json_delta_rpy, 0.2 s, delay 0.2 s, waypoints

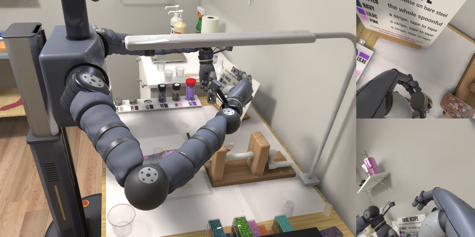R 526 -120 361, -4 97 -24, 89 15 43, 56, tips 15 12 124, 24 82 126, 6 82 126, -10 40 66, -22 39 60. L 544 97 190, -19 -81 -55, -38 -46 80, 32, tips 15 -22 124, 25 -69 125, 7 -69 125, -10 -43 56, -22 -42 51. Base. Camera 169 -966 811, 18 81 -56, 98 -19 3

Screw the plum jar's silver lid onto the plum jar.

{"right": {"position": {"x": -13.9, "y": 33.3, "z": -20.0}, "rotation": {"roll": 10.7, "pitch": -0.8, "yaw": -2.4}, "thumb": {"thumb_x": 0.1, "thumb_y": -0.8, "thumb_z": 0.0}, "index": {"index_x": 0.9, "index_y": -0.4, "index_z": -0.1}, "middle": {"middle_x": 0.0, "middle_y": -0.7, "middle_z": 0.1}, "little": {"little_x": 0.2, "little_y": -0.1, "little_z": 0.0}}, "left": {"position": {"x": -29.2, "y": -45.2, "z": 80.0}, "rotation": {"roll": -11.9, "pitch": 16.7, "yaw": 8.4}, "grip": 0.19, "thumb": {"thumb_x": 2.2, "thumb_y": -30.2, "thumb_z": -9.9}, "index": {"index_x": -2.6, "index_y": 15.6, "index_z": -4.2}, "middle": {"middle_x": -0.8, "middle_y": 15.9, "middle_z": -6.0}, "ring": {"ring_x": -0.1, "ring_y": -0.1, "ring_z": -0.3}, "little": {"little_x": 0.9, "little_y": 1.3, "little_z": 1.4}}, "base": {"forward": 0.6, "left": 0.0, "turn_left": -0.1}}
